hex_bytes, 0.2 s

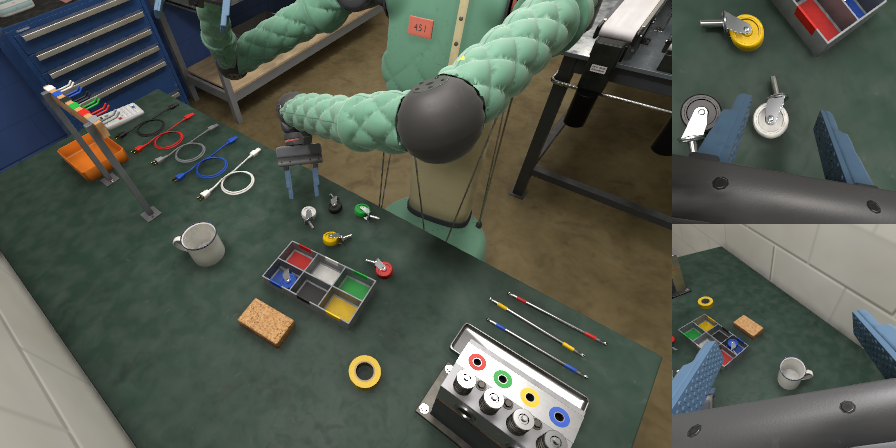R -313 278 790, -1 35 -94, -92 -37 -13, 110. L -145 678 681, 3 75 -66, -99 -7 -13, 54. Camera 760, -7 76 64, 100 9 0

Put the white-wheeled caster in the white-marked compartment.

8008008008008008000007A97DD7DF7F47E17FF814
